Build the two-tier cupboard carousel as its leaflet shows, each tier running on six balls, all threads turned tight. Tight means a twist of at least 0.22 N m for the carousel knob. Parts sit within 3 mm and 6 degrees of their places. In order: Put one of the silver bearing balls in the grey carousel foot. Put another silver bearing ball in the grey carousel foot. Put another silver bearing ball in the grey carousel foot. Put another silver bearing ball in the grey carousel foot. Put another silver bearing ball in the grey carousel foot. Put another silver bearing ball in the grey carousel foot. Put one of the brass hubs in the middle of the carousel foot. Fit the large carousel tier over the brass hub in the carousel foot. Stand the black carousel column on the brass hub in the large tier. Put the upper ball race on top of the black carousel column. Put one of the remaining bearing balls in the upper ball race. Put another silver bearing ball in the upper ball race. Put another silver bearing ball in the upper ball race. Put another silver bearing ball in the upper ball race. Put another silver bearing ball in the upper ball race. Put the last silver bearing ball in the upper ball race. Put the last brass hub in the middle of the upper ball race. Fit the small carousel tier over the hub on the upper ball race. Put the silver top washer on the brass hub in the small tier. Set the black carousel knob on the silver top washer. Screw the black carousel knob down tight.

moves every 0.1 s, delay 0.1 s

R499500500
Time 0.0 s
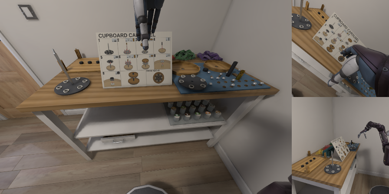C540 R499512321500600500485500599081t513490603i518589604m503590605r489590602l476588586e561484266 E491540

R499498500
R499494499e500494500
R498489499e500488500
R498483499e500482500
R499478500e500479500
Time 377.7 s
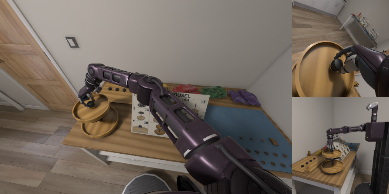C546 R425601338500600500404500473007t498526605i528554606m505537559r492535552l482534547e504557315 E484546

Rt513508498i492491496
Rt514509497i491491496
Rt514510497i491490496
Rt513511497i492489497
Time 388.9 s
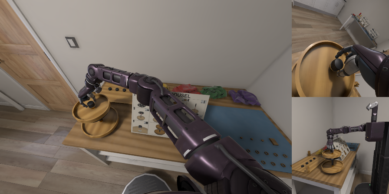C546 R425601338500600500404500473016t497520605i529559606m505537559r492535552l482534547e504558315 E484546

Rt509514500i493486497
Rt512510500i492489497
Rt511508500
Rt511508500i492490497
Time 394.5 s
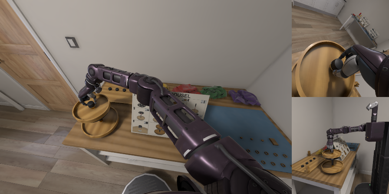C546 R425601338500600500404500473023t509515605i517564606m505537559r492535552l482534547e504558315 E484546

Rt490509500i510491500
Rt500511500i501489499
Rt508514500i494487497
Rt511514499i492486496
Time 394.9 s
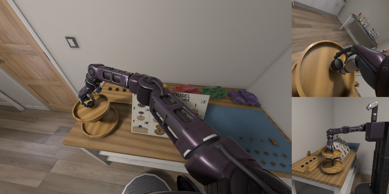C546 R425601338500600500404500473009t497525605i530554606m505537559r492535552l482534547e504558315 E484546

Rt512508500i493490497
Ri493490497
Rt512507499i491491497
Rt513508498i491490496
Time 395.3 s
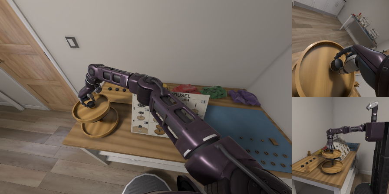C546 R425601338500600500404500473009t500525605i527555606m505537559r492535552l482534547e504558315 E484546

Rt514509497i491490496
Rt513511496i492489496
Rt512512496i492488496
Rt510514496
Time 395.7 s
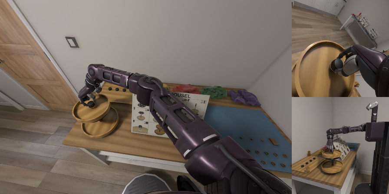C546 R425601338500600500404500473016t508520605i518559606m505537559r492535552l482534547e504558315 E484546

Rt508514496i497486497
Rt503498500i498502500
Rt501495500i498505500
Rt499495500i500504500
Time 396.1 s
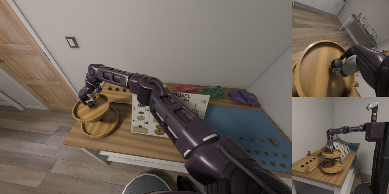C546 R425601338500600500404500473020t515518605i512562606m505537559r492535552l482534547e504558315 E484546

Rt493497500i507502500
Rt485502500i514498500
Rt481507500i517493500
Rt486509499i512492500
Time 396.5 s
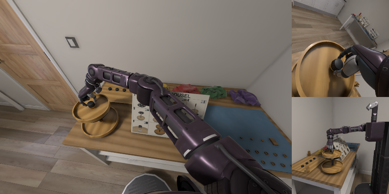C546 R425601338500600500404500473022t505516605i521563606m505537559r492535552l482534547e504558315 E484546

Rt496511499i504490499
Rt506513500i496488498
Rt510514500i492486497
R500500499t512508500i493489497
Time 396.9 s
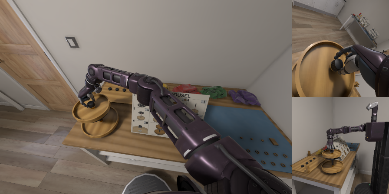C546 R425601338500600500404500473007t497526605i529554605m505537559r492535552l482534547e504558315 E484546

Ri493490497
Rt512508499i492490496
Rt512508498
Rt513509497i491490496
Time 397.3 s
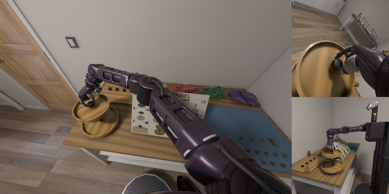C546 R425601338500600500404500473011t501524605i526556606m505537559r492535552l482534547e504558315 E484546

Rt513510497i491489496
Rt513512497i492488497
Rt511513496i493487496
Rt509514496i496487497
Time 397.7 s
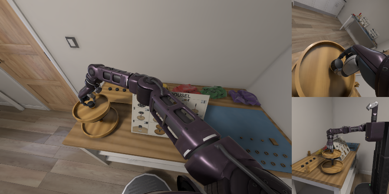C546 R425601338500600500404500473016t510520605i517560606m505537559r492535552l482534547e504558315 E484546

Rt504499500i496501500
Rt502496500i499504500
Rt500495500i499504500
Rt496496500i504503500
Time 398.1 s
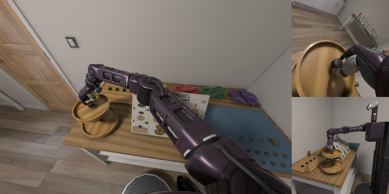C546 R425601338500600500404500473020t515517605i512563606m505537559r492535552l482534547e504558315 E484546

Rt488500500i511500500
Rt482505500i517495500
Rt483509499i516492500
Rt491510499i508491499
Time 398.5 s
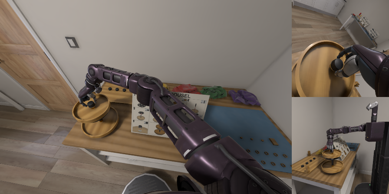C546 R425601338500600500404500473020t501517605i525562606m505537559r492535552l482534547e504558315 E484546

Rt502512500i499489499
Rt509514500i493486497
Rt512509500i492488497
hold
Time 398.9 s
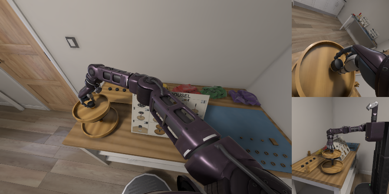C546 R425601338500600500404500473007t497526605i529554606m505537559r492535552l482534547e504558315 E484546

Rt512508499i492490497
Rt512508498i492490496
Rt513509498i491490496
Rt514510497i491490496
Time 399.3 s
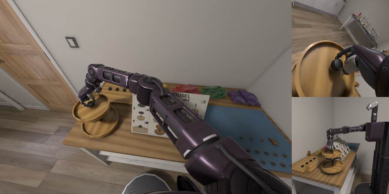C546 R425601338500600500404500473011t501523605i525556606m505537559r492535552l482534547e504558315 E484546

Rt514511497i492489496
Rt513512496i493487496
Rt511514496
Rt505500500i495500500
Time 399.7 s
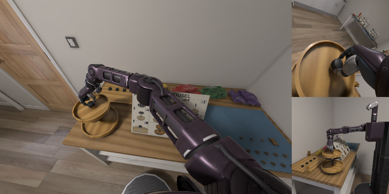C546 R425602338500600500404500473017t511520605i515560606m505537559r492535552l482534547e504558315 E484546

Rt503497500i498502500
Rt501495500i498504500
Rt499496500i501503500
Rt491498500i508501500
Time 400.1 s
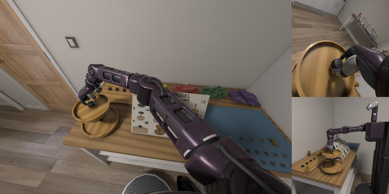C546 R425601338500600500404500473022t515516605i512563606m505537559r492535552l482534547e504558315 E484546

Rt484503500i515497500
Rt482508500i518493500
Rt488510499i511492500
Rt498511499i502490499
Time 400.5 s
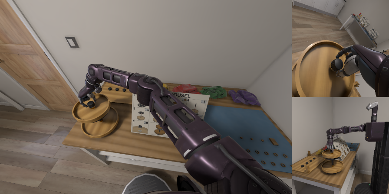C546 R425601338500600500404500473018t498518605i528560606m505537559r492535552l482534547e504558315 E484546

Rt507513500i495487498
Rt510514499i492486496
Rt511508500i493489497
Rt511508500
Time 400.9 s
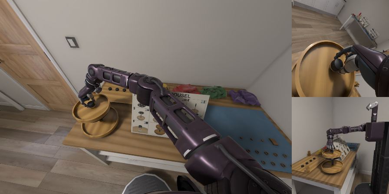C546 R425601338500600500404500473007t498526605i529554606m505537559r492535552l482534547e504558315 E484546

Rt512508499i492490497
Rt512508498i491490496
Rt514509497i491490496
R500500499t514510497i491489496
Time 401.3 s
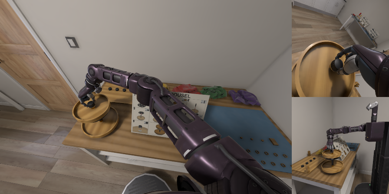C546 R425601338500600500404500473013t503522605i523557606m505537559r492535552l482534547e504558315 E484546

Rt513512496i492488496
Rt512513496i493487496
hold
Rt504499500i497501500
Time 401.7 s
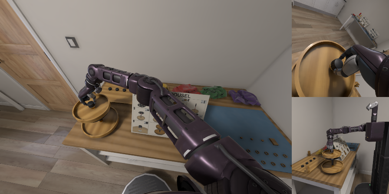C546 R425602338500600500404500473017t512519605i513560606m505537559r492535552l482534547e504558315 E484546

Rt502496500i499504500
Rt501496500i500505500
Rt495497500i505503500
Rt487501500i513499500
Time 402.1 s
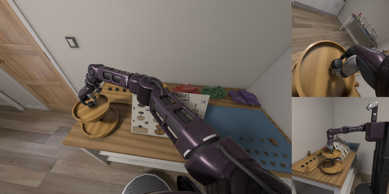C546 R425602338500600500404500473022t515516605i512564606m505537559r492535552l482534547e504558315 E484546

Rt481506500i517494500
Rt484508499i514492500
Rt494510499i506491499
Rt504513500i497488499
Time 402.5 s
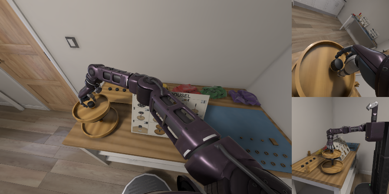C546 R425602338500600500404500473013t495522604i530557606m505537559r492535552l482534547e504558315 E484546

Rt510514500i493486497
Rt512509500
Ri493490497
Rt512507499i492490497
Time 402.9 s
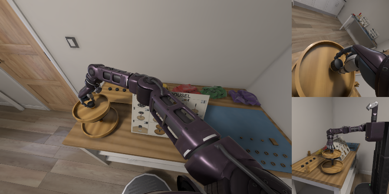C546 R424602338500600500404500473008t499526605i528554606m505537559r492535552l482534547e504558315 E484546

Rt512508498i491491496
Rt513509498i491490496
Rt514510497i492490496
Rt513511497i492489497
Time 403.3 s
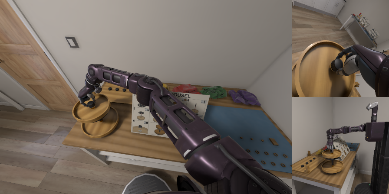C546 R424602338500600500404500473013t504522605i522558606m505537559r492535552l482534547e504558315 E484546

Rt512513496i493488496
Rt510514496
Rt505500500i497501500
Rt503497500i499503500
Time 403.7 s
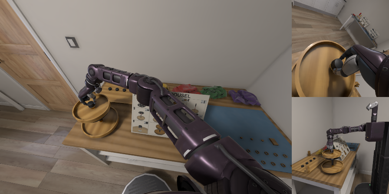C546 R425602338500600500404500473017t513519605i512560605m505537559r492535552l482534547e504558315 E484546

Rt502496500i499505500
Rt498497500i502503500
Rt489499500i509501500
Rt483504500i516496500
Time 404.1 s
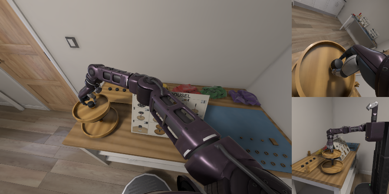C546 R425602338500600500404500473023t514515605i513565606m505537559r492535552l482534547e504558315 E484546

Rt482508499i517492500
Rt490509499i510491500
Rt500511500i501489499
Rt508513500i493487498
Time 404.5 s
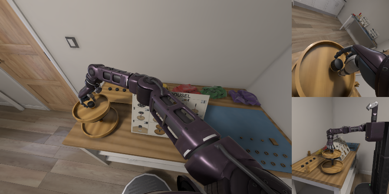C546 R425602338500600500404500473012t496522604i530557606m505537559r492535552l482534547e504558315 E484546

Rt510514499i492487496
Rt511508500i493490497
Rt512508500i493490497
Rt512507499i492491497
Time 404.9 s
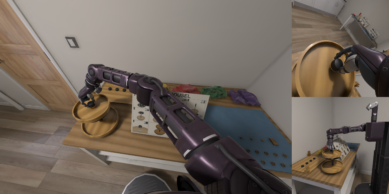C546 R425602338500600500404500473008t499526605i528554606m505537559r492535552l482534547e504558315 E484546

Rt513508498i492491496
Rt513510497i491490496
Rt513511496i491489496
Rt512512496i492488496
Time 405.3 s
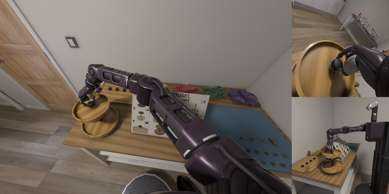C546 R425602338500600500404500473014t505521605i521558606m505537559r492535552l482534547e504558315 E484546

Rt511513496
Ri498487497
Rt503498500i497502500
Rt502495500i498505500
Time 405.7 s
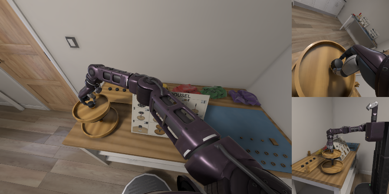C546 R425602338500600500404500473017t514519605i513560605m505537559r492535552l482534547e504558315 E484546

Rt499495500i499505500
Rt493498500i507503500
R500500499t485502500i514498500
Rt482507500i518493500
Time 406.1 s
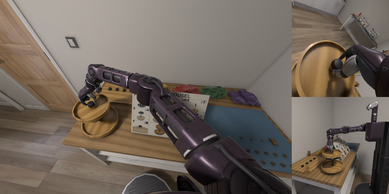C546 R425602338500600500404500473024t511515605i515565606m505537559r492535552l482534547e504558315 E484546

Rt486509499i512492500
Rt496511499i504490499
Rt505513500i496488498
Rt510514500i492486497
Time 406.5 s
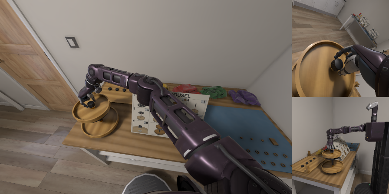C546 R425602338500600500404500473009t496525604i529555605m505537559r492535552l482534547e504558315 E484546

Rt511508500i493489497
Rt512508499i493490497
Ri493490497
Rt513508498i492490496
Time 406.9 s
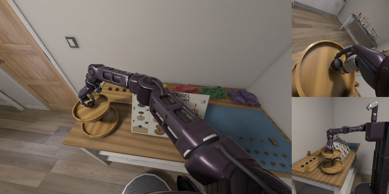C546 R425602338500600500404500473009t500525605i527555606m505537559r492535552l482534547e504558315 E484546

Rt513509498i491490496
Rt514510497i491490496
Rt513511496i492489496
Rt511513496i493488496
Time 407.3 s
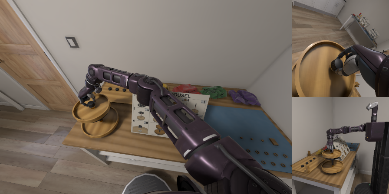C546 R425602338500600500404500473015t507521605i519559606m505537559r492535552l482534547e504558315 E484546

Rt510514496i496487497
Rt504499500i496501500
Rt502496500i498504500
Rt501495500i499504500
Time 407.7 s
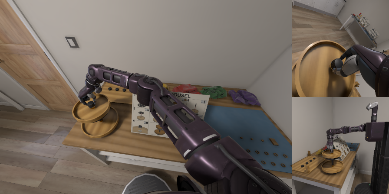C546 R425602338500600500404500473018t514519605i512561606m505537559r492535552l482534547e504558315 E484546

Rt496496500i504503500
Rt488500500i511500500
Rt482505500i517495500
Rt483508499i515493500
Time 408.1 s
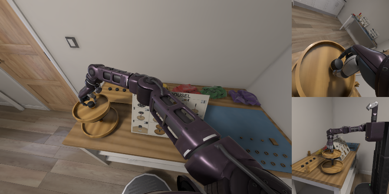C546 R425602338500600500404500473023t508515605i519564606m505537559r492535552l482534547e504558315 E484546

Rt492510500i508491500
Rt502512500i499489499
Rt509514500i493486497
Rt512510500i493488497
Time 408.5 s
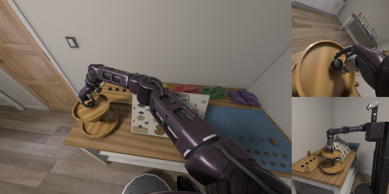C546 R425602338500600500404500473008t497525605i529554606m505537559r492535552l482534547e504558315 E484546

Ri493490497
Rt512507499i493490497
Rt512508498i492490496
Rt513509498i491490496
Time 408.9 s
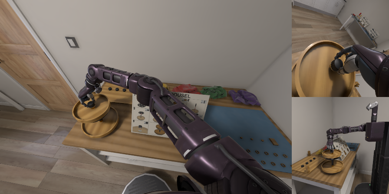C546 R425602338500600500404500473010t501524605i527555606m505537559r492535552l482534547e504558315 E484546

Rt513510497i491490496
Rt513511496i491489496
Rt512513496i492488496
Rt510514496
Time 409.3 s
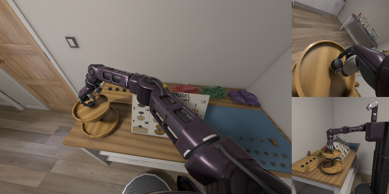C546 R425602338500600500404500473016t509520605i518559606m505537559r492535552l482534547e504558315 E484546

Rt505500500i496500500
Rt502497499i498503500
Rt502495499i499505500
Rt499496500i501504500
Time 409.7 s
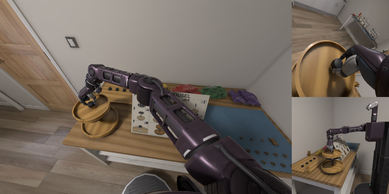C546 R425602338500600500404500473021t515517604i512563606m505537559r492535552l482534547e504558315 E484546

R500500499t492498500i508501500
Rt484503500i515496500
Rt481508500i517492500
Rt487509500i511492500
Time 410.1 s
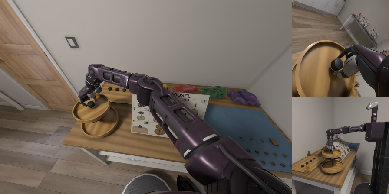C546 R425602338500600500404500473022t504516605i523563606m505537559r492535552l482534547e504558315 E484546

Rt497511500i502490499
Rt508514500i495487498
Rt511514499i492486496
Rt512508500i493489497
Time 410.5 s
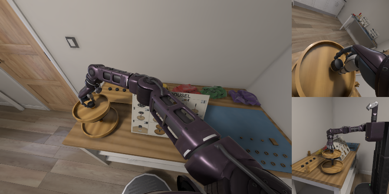C546 R425602338500600500404500473007t498526605i529554606m505537559r492535552l482534547e504558315 E484546

Ri493490497
Rt512507499i492490497
Rt512508498i491490496
Rt513509497i490490496
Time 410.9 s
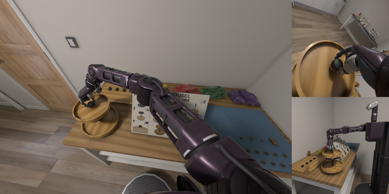C546 R425602338500600500404500473010t501524605i526555606m505537559r492535552l482534547e504558315 E484546

Rt514510497i491489496
Rt512512496i492488496
Rt511514496i494487496
Rt509514496
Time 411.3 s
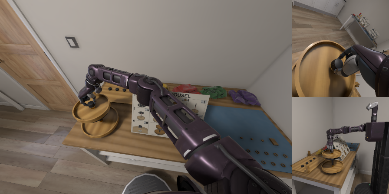C546 R425602338500600500404500473017t510520605i516560606m505537559r492535552l482534547e504558315 E484546

Rt503499500i497501500
Rt501496500i499504500
Rt500495500i500505500
Rt494497500i505503500
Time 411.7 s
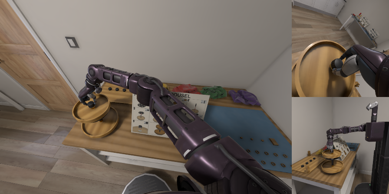C546 R425602338500600500404500473020t515517605i512563606m505537559r492535552l482534547e504558315 E484546

Rt487500500i513499500
Rt481506500i517494500
Rt484508499i514492500
Rt494510499i506491499
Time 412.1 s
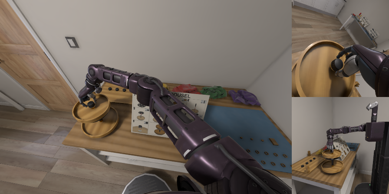C546 R425602338500600500404500473020t500517605i526561606m505537559r492535552l482534547e504558315 E484546

Rt504513500i497488499
Rt510514500i493486497
Rt512509500i493489497
R500500499
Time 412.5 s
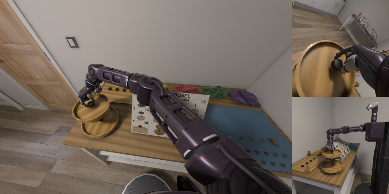C546 R425602338500600500404500473008t498526605i529554606m505537559r492535552l482534547e504558315 E484546

Ri493490497
hold
Rt510508499i493490497
hold
